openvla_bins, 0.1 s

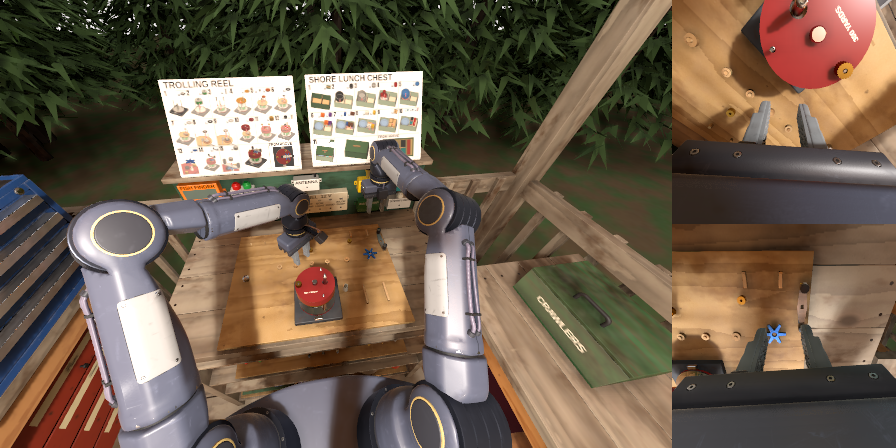R 145 -56 824, 1 71 70, 98 -16 15, 38. L -107 103 702, 0 72 70, -64 54 -55, 31. Base. Camera 723, 0 -71 -70

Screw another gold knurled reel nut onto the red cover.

128 128 128 128 128 128 89 128 124 141 127 100 98 72 128 128 128
